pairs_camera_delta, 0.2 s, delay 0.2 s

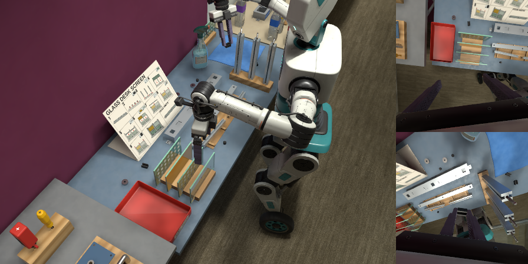R 146 -446 1738, 19 82 53, 87 -39 30, 29. L 18 50 1259, 1 64 77, 25 -75 62, 128. Base. Camera 2108, -1 -64 -77

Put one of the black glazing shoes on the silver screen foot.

R: position x=-78 y=+58 z=-3 rotation rx=-0.1 ry=-11.6 rz=-13.1 grip=-10 | L: position x=+0 y=+0 z=+0 rotation rx=+0.1 ry=+0.0 rz=+0.0 | base forward=+0 left=+0 turn_left=+0.0
